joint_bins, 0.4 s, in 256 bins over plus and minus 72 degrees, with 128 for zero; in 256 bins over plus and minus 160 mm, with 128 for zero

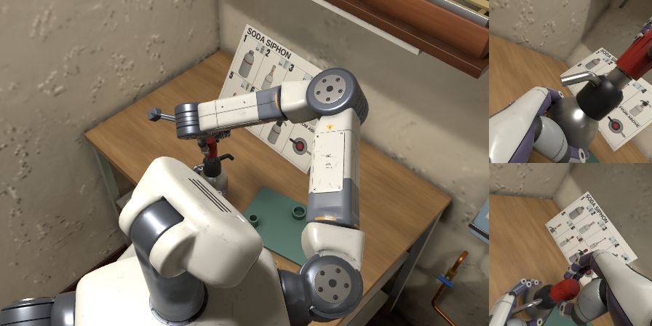R joints 109 20 -120 97 68 -76 110, 603 -97 264, 0 -3 -100, 88 -47 2, 34, tips 15 22 124, 24 70 125, 6 72 125, -10 42 57, -22 41 52. L joints 22 7 -45 75 -4 -9 105, 606 -105 105, 25 -93 -26, -97 -26 -1, 71, tips 15 -5 125, 21 -91 126, 4 -91 125, -12 -93 122, -28 -93 108. Torso joints 809. Base. Camera -269 -41 1240, 63 -10 -77, -17 -99 -1

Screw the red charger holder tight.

131 147 123 132 135 182 46 97 128 127 128 128 129 128 128 129 128 128 127 132 129 127 131 128 128 128 129 128 128 128 146 128 127 128 128 129 128 128 129 128 128 129 128 128 128 128 127 128 128 128
